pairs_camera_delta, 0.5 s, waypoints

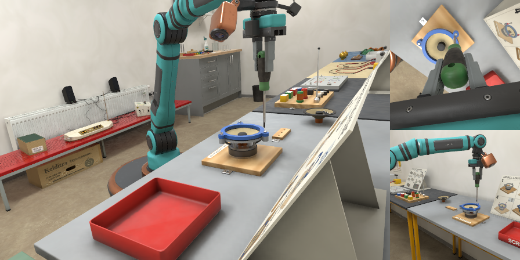R 177 -163 738, 8 95 30, 44 23 -87, 32. Camera 346, -8 -95 -30

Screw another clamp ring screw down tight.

position x=-20 y=-11 z=+39 rotation rx=-5.6 ry=-62.9 rz=-19.6 grip=-9
